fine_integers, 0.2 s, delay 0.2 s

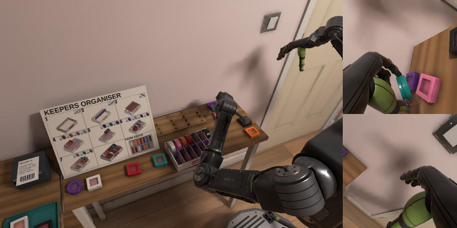R 450 -333 1077, 0 0 -100, 100 0 0, 96, tips 15 -12 123, 21 106 124, 4 106 125, -13 107 122, -28 104 102. L 561 -49 860, 50 -3 -86, -42 87 -28, 31, tips 16 -15 124, 15 -77 125, 7 -45 63, -10 -42 56, -22 -42 51. Base. Camera -24 613 1621, 61 -39 -69, -54 -84 -1
45027,-33315,107722,-22199,-22191,1,9600,1494,-1194,12309,2112,10563,12425,394,10617,12531,-1255,10667,12163,-2816,10435,10223,56083,-4899,85970,-6706,25439,-2245,3110,1561,-1496,12435,1524,-7743,12526,657,-4469,6260,-983,-4190,5602,-2205,-4215,5081,0,0,0

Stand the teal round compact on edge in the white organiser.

45033,-33336,107716,-22212,-22203,4,9600,1493,-1193,12310,2112,10562,12425,393,10616,12531,-1256,10666,12164,-2816,10434,10224,54505,-976,87137,-10105,26514,-2694,1559,1604,-2734,12224,1621,-6582,12351,658,-4471,6251,-992,-4207,5594,-2137,-4135,5138,5,-9,1
